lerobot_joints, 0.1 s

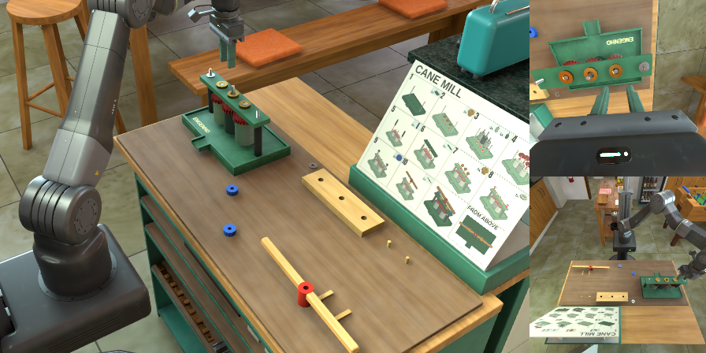R joints -36 50 43 0 86 38, 632 331 226, 0 0 -100, 4 100 0, 31. Torso joints 472. Base. Camera -90 -961 1019, 43 65 -63, 84 -54 1
{"j1.pos": -35.6, "j2.pos": 50.5, "j3.pos": 43.4, "j4.pos": 0.1, "j5.pos": 86.0, "j6.pos": 38.1, "grip.pos": 29, "t1.pos": 472.2, "forward.pos": 0.0, "left.pos": 0.0, "turn_left.pos": 0.0}

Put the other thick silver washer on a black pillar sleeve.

{"j1.pos": -31.3, "j2.pos": 49.4, "j3.pos": 46.4, "j4.pos": 0.1, "j5.pos": 84.1, "j6.pos": 34.8, "grip.pos": 29, "t1.pos": 472.2, "forward.pos": 0.0, "left.pos": 0.1, "turn_left.pos": 0.0}
